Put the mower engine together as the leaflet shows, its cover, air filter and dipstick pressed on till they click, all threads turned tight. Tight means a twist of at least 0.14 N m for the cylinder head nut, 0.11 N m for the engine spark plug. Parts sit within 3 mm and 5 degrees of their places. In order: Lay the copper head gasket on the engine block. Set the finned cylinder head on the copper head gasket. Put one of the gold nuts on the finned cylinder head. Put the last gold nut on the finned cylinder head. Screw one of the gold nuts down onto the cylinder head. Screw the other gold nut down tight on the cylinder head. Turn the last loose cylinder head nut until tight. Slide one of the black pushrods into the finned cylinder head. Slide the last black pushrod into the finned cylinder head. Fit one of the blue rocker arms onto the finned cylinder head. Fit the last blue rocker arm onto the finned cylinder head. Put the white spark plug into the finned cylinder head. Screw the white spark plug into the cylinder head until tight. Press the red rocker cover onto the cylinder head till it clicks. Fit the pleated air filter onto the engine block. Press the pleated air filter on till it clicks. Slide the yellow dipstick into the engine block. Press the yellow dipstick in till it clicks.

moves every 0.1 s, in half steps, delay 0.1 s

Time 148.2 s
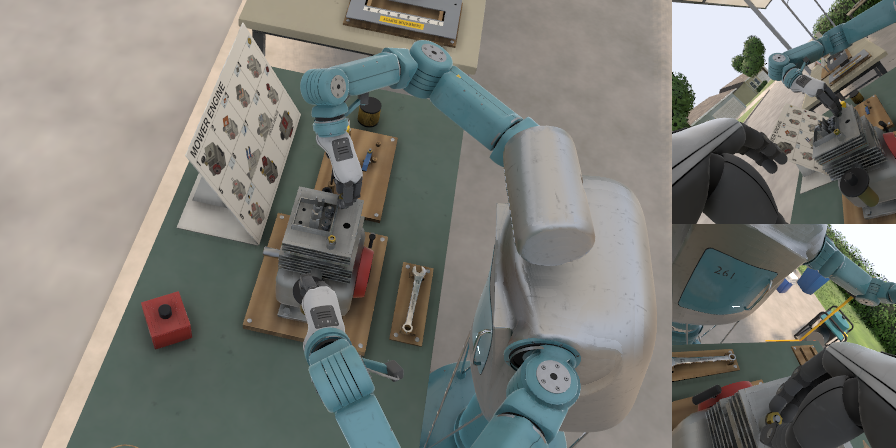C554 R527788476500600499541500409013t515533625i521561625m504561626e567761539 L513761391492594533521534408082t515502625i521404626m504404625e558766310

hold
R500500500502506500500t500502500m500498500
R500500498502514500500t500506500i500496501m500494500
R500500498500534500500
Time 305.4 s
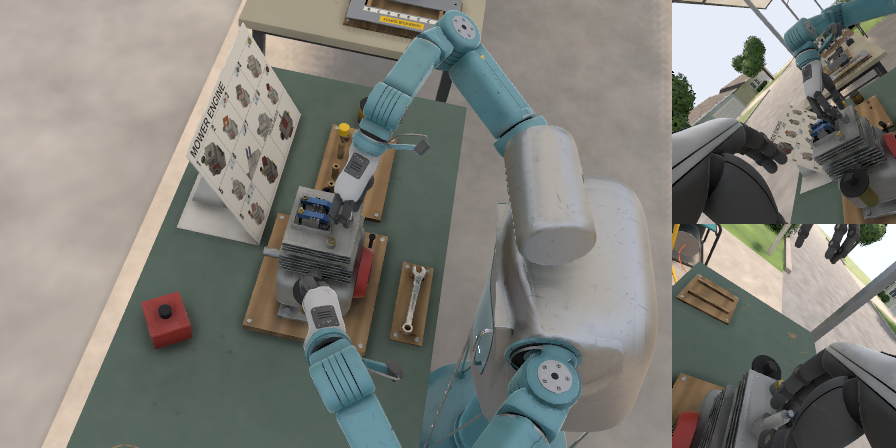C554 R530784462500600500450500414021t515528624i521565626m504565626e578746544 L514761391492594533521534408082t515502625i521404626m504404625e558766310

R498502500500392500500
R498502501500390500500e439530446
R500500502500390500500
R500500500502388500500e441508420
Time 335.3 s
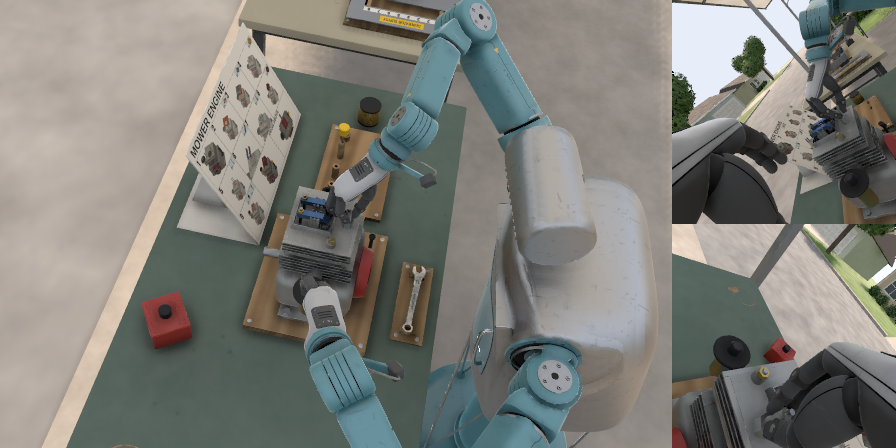C554 R530785461501600501404501473003t515538624i522556625m504556625e581730536 L514760391492594533521534408082t515502625i521404626m504404625e558766310

R496498501500612502500
R496498501500612500500
R496500501500612500500
R496500501500612500500e462498407
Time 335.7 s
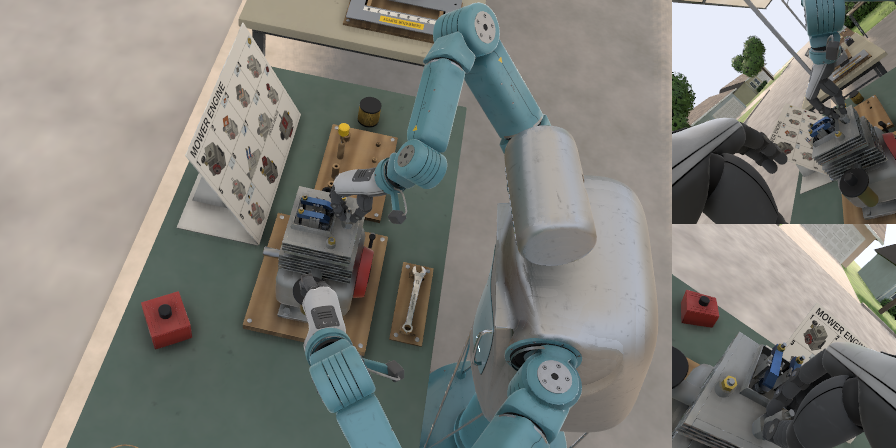C554 R530785461500600500415500553003t515537624i522555625m504555624e576718514 L514761391492594533521534408082t515502625i521404626m504404625e558766310

R497500503500612500500t503512496i499496499
R497500503500612498500
R498500501500612498500
R499500504500612500500e475522449
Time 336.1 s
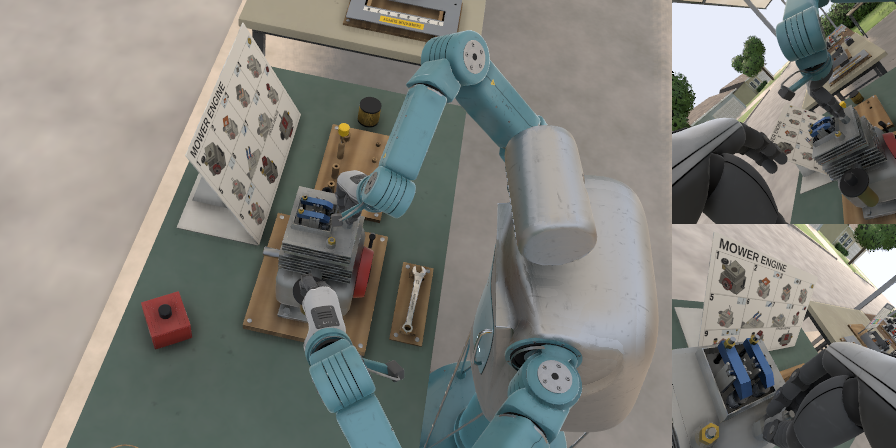C554 R529785461499600500482500598003t514537624i521554625m504555624e569719497 L514761391492594533521534408082t515502625i521404626m504404625e558766310

R499502504498606500500
R500502502499588498500e498502454
R500500502499566498500e518482443
R500500500498536500500
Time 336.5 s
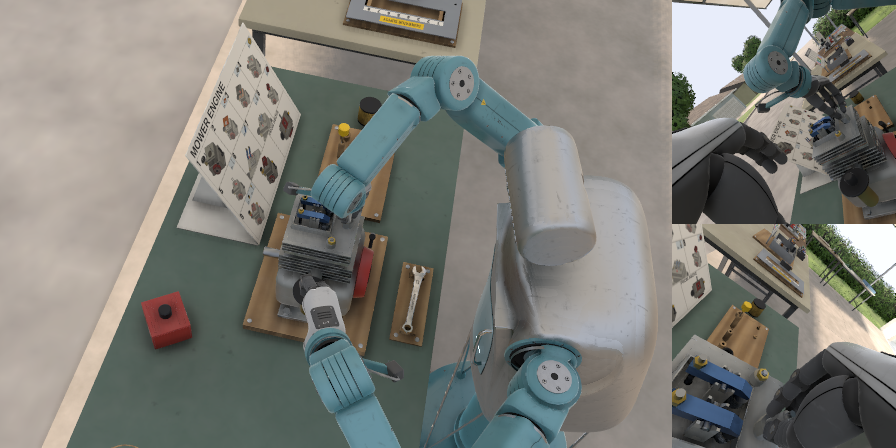C554 R529785462500600501554500584003t514537624i521554625m504556625e566722486 L513761391492594533521534408082t515502625i521404626m504404625e558766310

R500500500498512500500
hold
hold
R500500500498496500500t502508498i499497499m500498499
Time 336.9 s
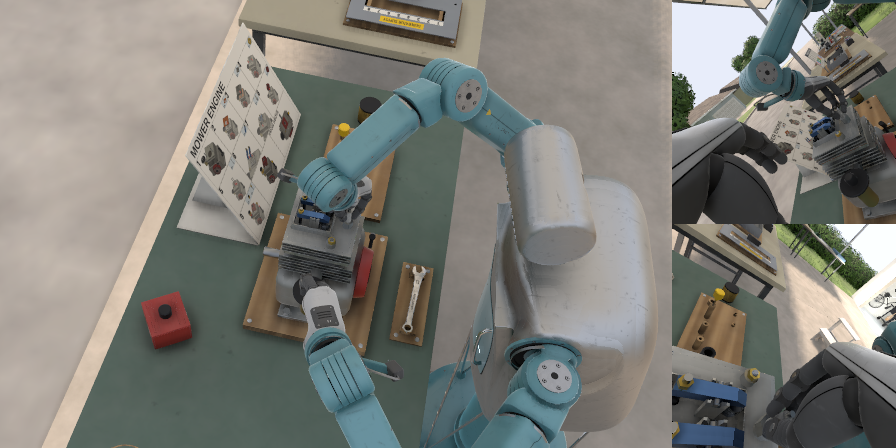C554 R529785462499600501567500574003t516538624i521554625m504557625e568720482 L513761391492594533521534408082t515502625i521404626m504404625e558766310

R500500500498488500500t500502500i500499500m500499500
R500500500500470498500t499499500i500501500m500501500e497504520
R502502499500446498500t499498500i500501500m500501500e487512538
R500502498498420500500t499498500i500502500m500502500
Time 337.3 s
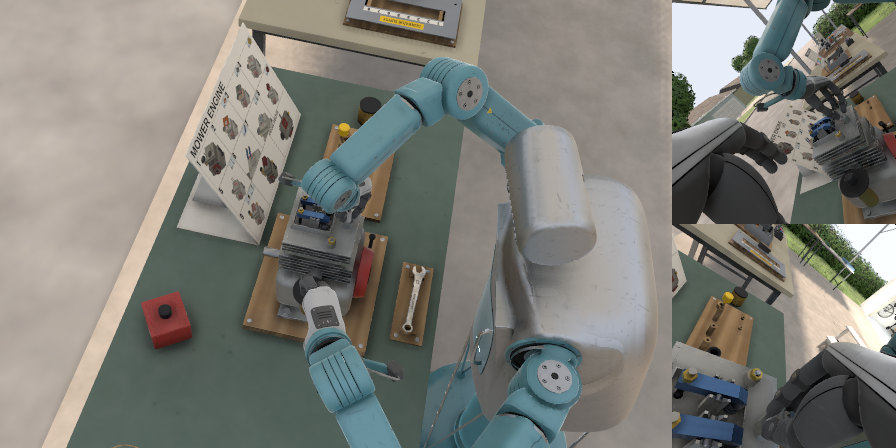C554 R529785462500600501558500581004t516537624i521555625m504557625e567720484 L514761391492594533521534408082t515502625i521404626m504404625e558766310

R500500498498400500500t499498500i500503500m500503500
R503498497500392500500t500498500
R502500499500390500500t500498499
R500500500500390500500i500502500
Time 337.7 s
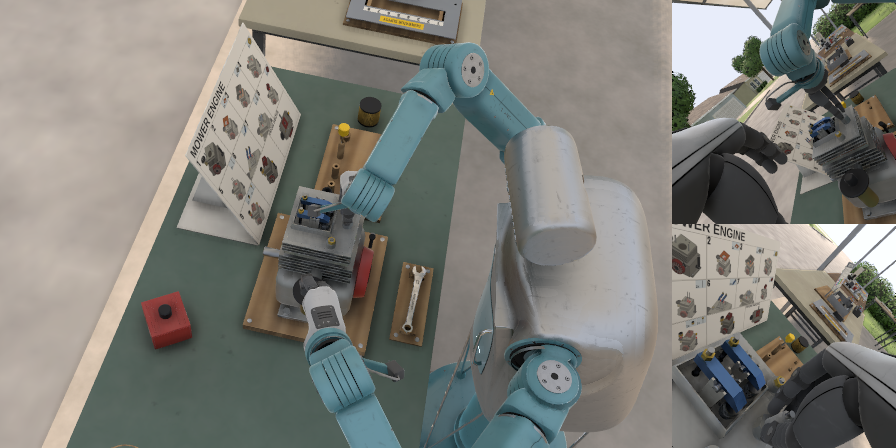C554 R529785461500600500492500600010t515534624i521558625m504560625e570718494 L514760391492594533521534409082t515502625i521404626m504404625e558766310

R500500500500390500500t500499500i500502500m500501500e508520596
R502500499500390500500i500502500
R502500500500392500500
R502500500500392500500
